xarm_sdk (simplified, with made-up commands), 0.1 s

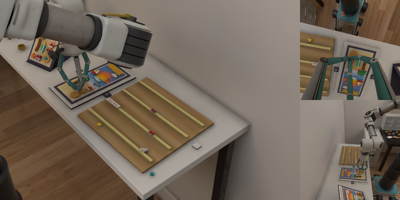R 380 116 49, 0 -1 -100, 23 97 -1, 5, tips 0 -9 198, 7 4 198, -8 5 199. Base. Camera -70 -912 925, 45 62 -65, 81 -59 0
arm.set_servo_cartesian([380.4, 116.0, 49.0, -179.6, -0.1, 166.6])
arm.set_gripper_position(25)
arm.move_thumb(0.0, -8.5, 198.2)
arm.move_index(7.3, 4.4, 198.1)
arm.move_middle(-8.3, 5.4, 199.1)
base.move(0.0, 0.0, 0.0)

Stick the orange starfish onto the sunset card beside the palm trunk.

arm.set_servo_cartesian([358.1, 180.8, 44.2, -180.0, 0.1, 175.6])
arm.set_gripper_position(0)
arm.move_thumb(0.0, -2.5, 196.1)
arm.move_index(0.2, -0.6, 195.1)
arm.move_middle(1.6, -0.6, 195.0)
base.move(0.0, -0.1, 0.0)
